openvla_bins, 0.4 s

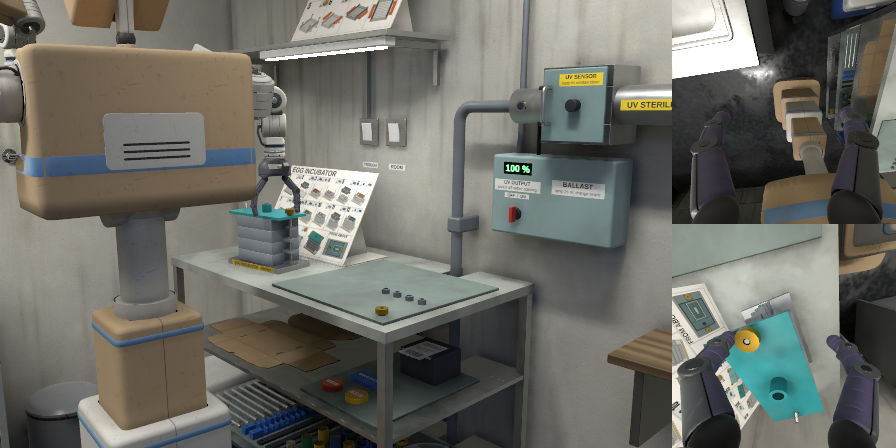R -170 -40 1806, 1 98 18, -90 8 -42, 107, tips 0 -64 145, 0 59 147. L -745 -209 1538, 1 98 18, 82 -11 57, 126, tips 0 75 146, 0 -74 147. Base. Camera 458, -1 -98 -18

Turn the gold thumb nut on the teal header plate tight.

121 131 112 128 128 128 184 128 130 128 128 128 128 128 128 128 128 128 128 255 128 128 128 128 128 128 128 128 128
